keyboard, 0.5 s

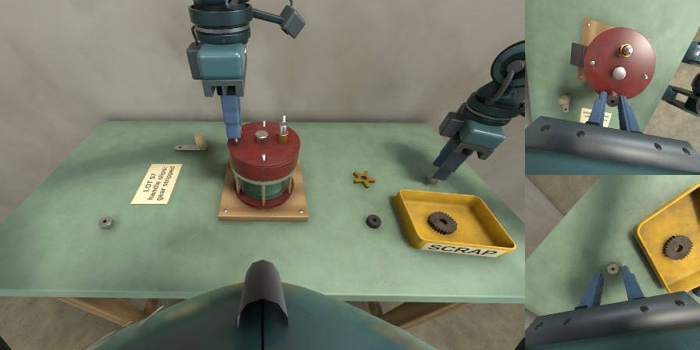R 381 315 328, 0 100 -1, -47 -1 -88, 34. L -46 189 297, 0 100 0, 1 0 -100, 22. Base. Head 0 46. Camera 356, 0 72 70, 100 0 0

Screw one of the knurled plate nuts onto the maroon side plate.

L> d1 f8 x22
